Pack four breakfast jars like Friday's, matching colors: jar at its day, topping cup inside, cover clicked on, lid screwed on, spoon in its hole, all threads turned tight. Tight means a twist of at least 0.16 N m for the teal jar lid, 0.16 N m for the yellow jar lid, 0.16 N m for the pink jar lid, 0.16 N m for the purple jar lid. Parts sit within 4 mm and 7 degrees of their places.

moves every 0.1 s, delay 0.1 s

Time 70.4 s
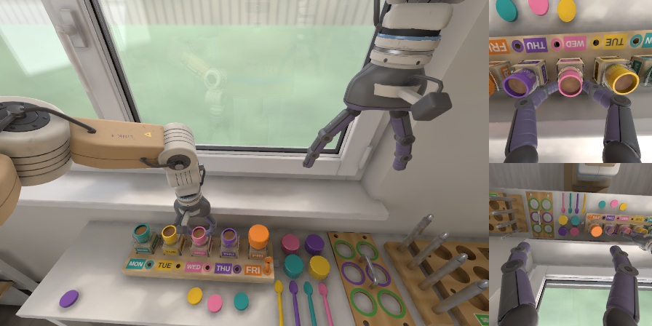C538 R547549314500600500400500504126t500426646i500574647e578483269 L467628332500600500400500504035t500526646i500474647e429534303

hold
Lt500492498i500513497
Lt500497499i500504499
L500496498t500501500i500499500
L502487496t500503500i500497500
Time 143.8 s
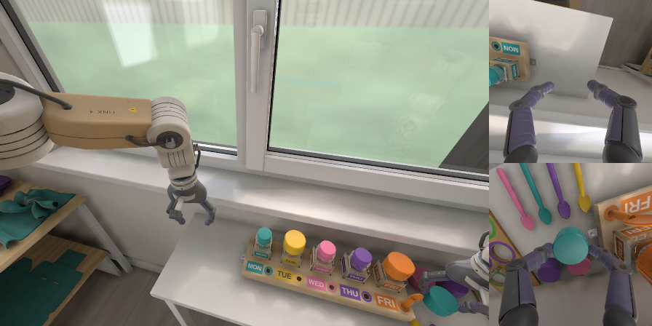C538 R626639296500600500417500556054t500465646i500535647e640543252 L466615333500600500400500503053t500535646i500465647e426526302

R485444504500495500500e499479501
R472451509499490500500e493473515
R460462513499486499500e485470529
R450474516499482499500e479471537
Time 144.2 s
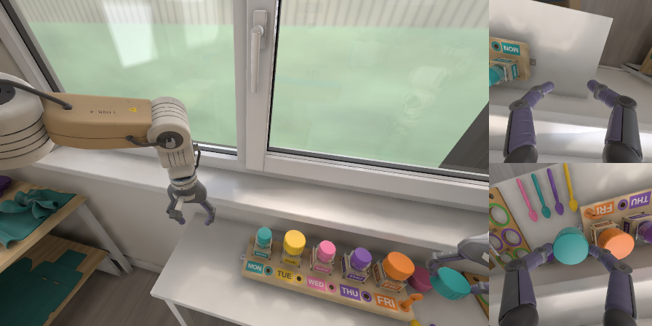C538 R618618299500600501412499548054t500465646i500535647e640535251 L466615333500600500400500503053t500535646i500465647e426526302

R446484516499480500500e474476540
R445490517499480501500e471482540
R444490517500480501500
R444490517500480501500
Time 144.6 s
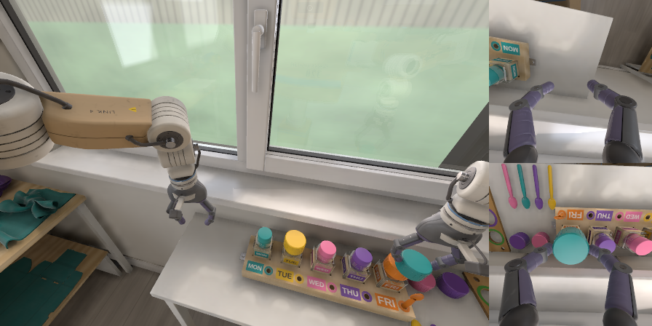C538 R597612306500600500403501522054t500465646i500535647e630525266 L467615333500600500400500503053t500535646i500465647e426526302

R443490517500479500500
R443491518500480501500
R444491518500480501500
R444490517500480501500e453491527
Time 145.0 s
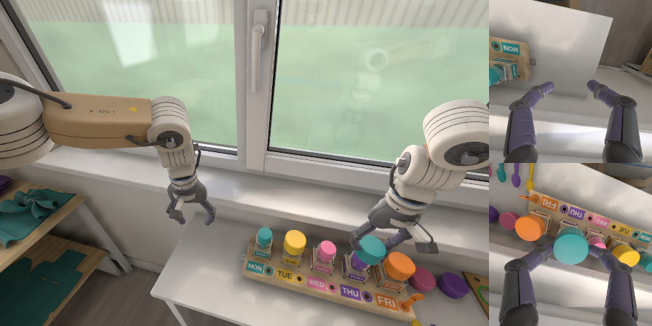C538 R574609313500600499400500494054t500465646i500535647e615520281 L467615333500600500400500503053t500535646i500465647e426525302

R444490517501479500500e449491524
R444490517501480500500e448493520
R443491517500480501500e445496517
R444491518500480501500e445496512
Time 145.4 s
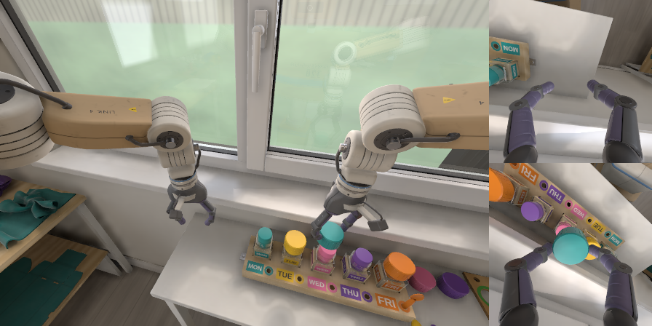C538 R551606320500600499406500465054t500465646i500535647e595517290 L467615332500600500400500503053t500535646i500465647e427525302

R447493517501481500500
R449502516501485500500
R452512515501490501500
R458521513501495501500
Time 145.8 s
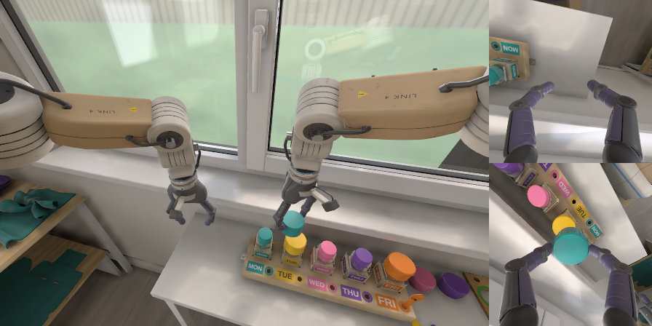C538 R529605327501600499417500444054t500465646i500535647e571517294 L467615332500600500400500503053t500535646i500465647e427525302

R465526511
R477523507
R488517503
R498508501
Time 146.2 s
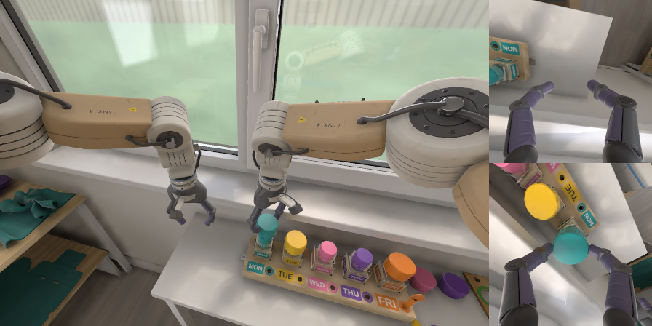C538 R517615332500600499419500441054t500465646i500535647e554526294 L467615332500600500400500503053t500535646i500465647e427525302

R501503499
hold
hold
hold
hold
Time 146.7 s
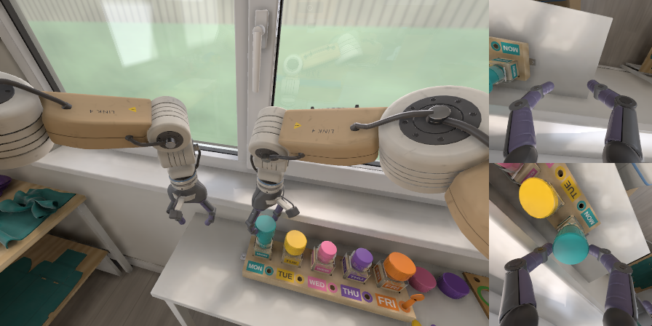C538 R516617332500600500419500442054t500465646i500535647e552528294 L467615332500600500400500503053t500535646i500465647e427525302

hold
R503499497
R504499497
hold
hold
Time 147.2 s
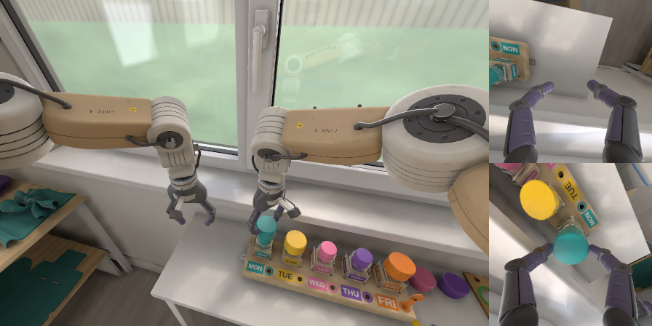C538 R517617332500600500419500442054t500465646i500535647e553528294 L467615332500600500400500503053t500535646i500465647e427525302

R501500498
R501506498t500507499i500490499
R501513499t500511498i500484497
R501516499t500512497i500483496
R501515498t500513497i500482496
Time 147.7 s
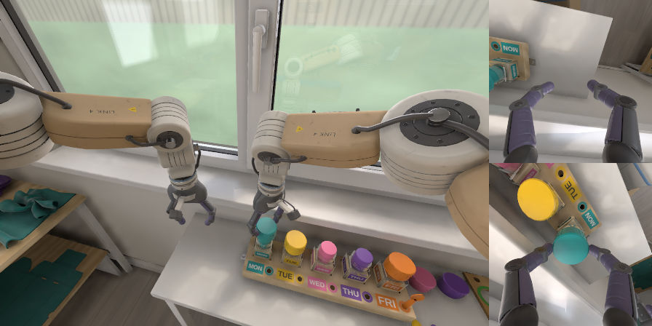C538 R517620332500600500419500442052t500466646i500535647e553530295 L467615332500600500400500503053t500535646i500465647e427525302

R500512498
R501508498
R501505498i500483497
hold
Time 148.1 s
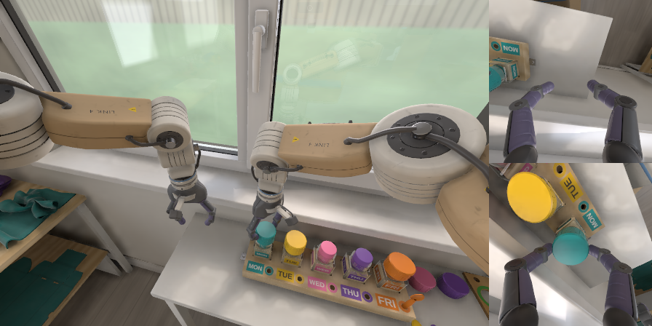C538 R516624332500600500419500442052t500465646i500534646e552533295 L467615333500600500400500503053t500535646i500465647e427526302

hold
hold
R501503498500524499500
R501503498500548499500
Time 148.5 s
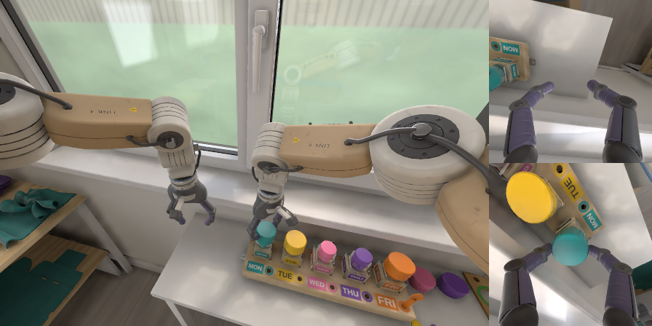C538 R517625332500600500418500443052t500465646i500533646e553533295 L467615333500600500400500503053t500535646i500465647e427526302

R501502498500561500500
R502500499501562500500e499510501
R502500498500563500500e498505500
R501500498500562500500e497502498
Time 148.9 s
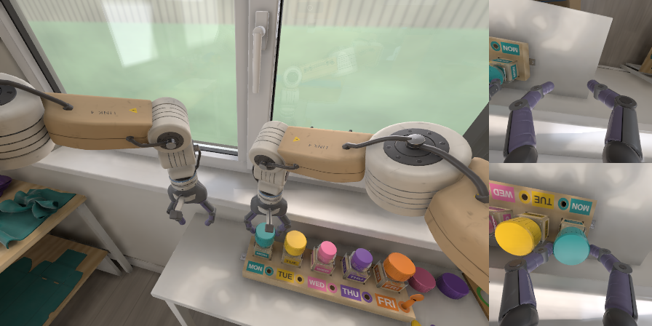C538 R517627332500600500403500523052t500467645i500535647e553539296 L467616333500600500400500503054t500535646i500465647e427526302

R501500498500562500500e497503501
R502499499501557500500e500501500
R502499499501538500500
R502499499501516500500
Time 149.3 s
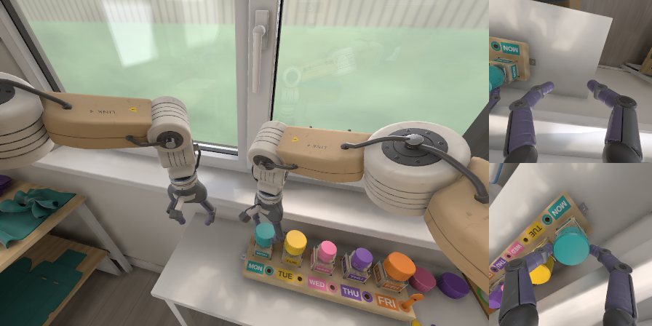C538 R517626332500600500450500587052t500467645i500535647e552538296 L467615333500600500400500503053t500535646i500465647e427526302

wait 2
Rt500508499i500486498
R502499499500499501500t500503500i500495500
R502499499500500501500t500499500i500501500
R502499499500498500500t500497500i500503500
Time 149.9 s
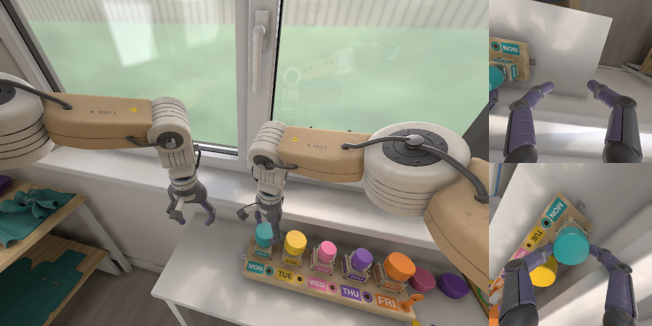C538 R517626332500600499456501590053t500466646i500536647e552538296 L467615333500600500400500503053t500535646i500465647e427526302

R501499499501479500500t500497500i500503500
R501498498501456500500
R501498498500442500500i500501500e497487499
R501498498500439500500t500499500
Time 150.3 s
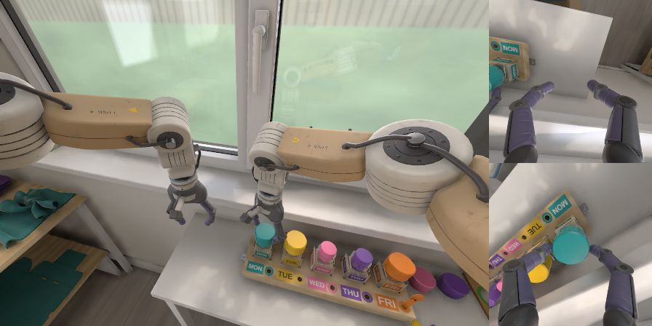C538 R517626332500600500432500573059t500463646i500538647e553537295 L467615332500600500400500503053t500535646i500465647e427526302

R501498498499437500500
R501498498499438500500t500499500e497498500
R501499498500436501500t500499500e500502500
R501499498500440501500e501504501
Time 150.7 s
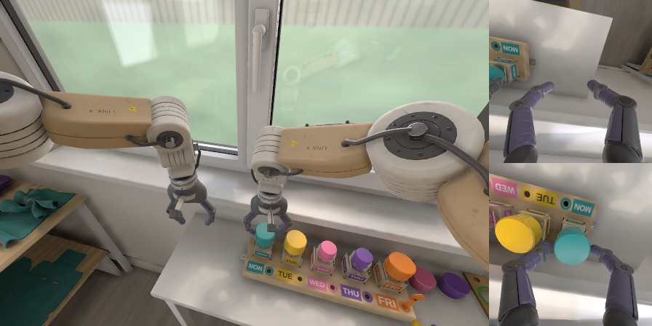C538 R517626332501600500400501495060t500462646i500539647e551532295 L467615332500600500400500503053t500535646i500465647e427525302

R501498498500461500500
R501499497500484500500
hold
hold
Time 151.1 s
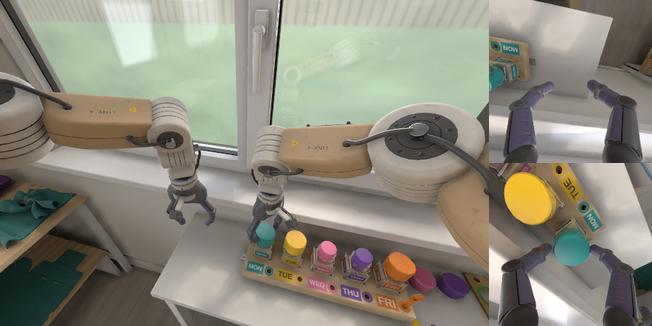C538 R517626332500600500419500442061t500461646i500539647e552532295 L467615332500600500400500503053t500535646i500465647e427526302

Rt500505500i500495499
R500499499500500500500
Rt500505500i500495500
R501498498500499500500t500501500i500501500
